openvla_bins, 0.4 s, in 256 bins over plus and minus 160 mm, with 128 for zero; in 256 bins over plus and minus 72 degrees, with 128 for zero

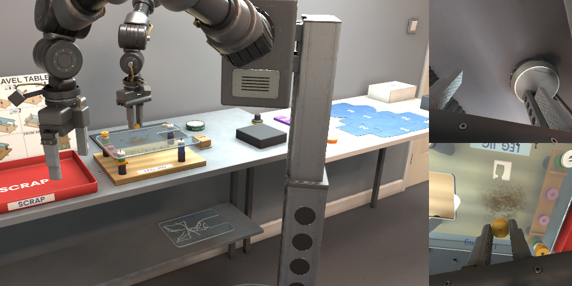R -266 -64 1434, -2 93 36, -63 27 -73, 24. L -292 36 863, -1 93 36, 15 -36 92, 110. Base. Camera 1453, 2 -93 -36

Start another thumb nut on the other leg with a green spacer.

115 149 59 128 123 126 41 128 128 128 128 128 128 255 128 128 128
